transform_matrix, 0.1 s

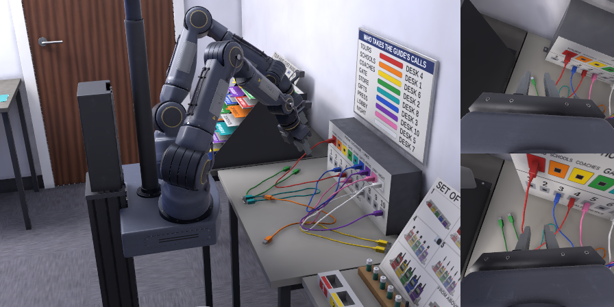R 524 142 152, 46 20 -87, 40 -92 0, 28. L 551 260 222, 50 13 -86, 27 -96 1, 28. Base. Camera -91 -1559 938, 18 90 -40, 98 -21 -3
right matrix: 0.792 0.401 0.460 0.524 0.349 -0.916 0.197 0.142 0.501 0.005 -0.866 0.152; gripper: 0.028
left matrix: 0.825 0.271 0.495 0.551 0.237 -0.963 0.132 0.260 0.512 0.009 -0.859 0.222; gripper: 0.028
base: 0.000 0.000 0.000

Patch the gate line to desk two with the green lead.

right matrix: 0.730 0.534 0.426 0.514 0.463 -0.846 0.266 0.194 0.502 0.003 -0.865 0.138
left matrix: 0.787 0.405 0.465 0.517 0.351 -0.914 0.202 0.294 0.507 0.004 -0.862 0.234
